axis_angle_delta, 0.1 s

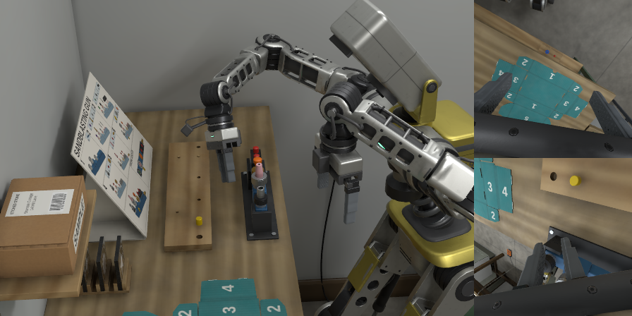R 427 -177 137, 3 51 -86, 13 -86 -50, 24. L 350 270 355, 0 0 -100, 0 100 0, 110. Camera 891 1368 1244, -25 -80 -55, -95 32 -3

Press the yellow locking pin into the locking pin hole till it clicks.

right position: 2.3 0.1 -2.0; rotation: 0.33 -0.56 0.76 23.6
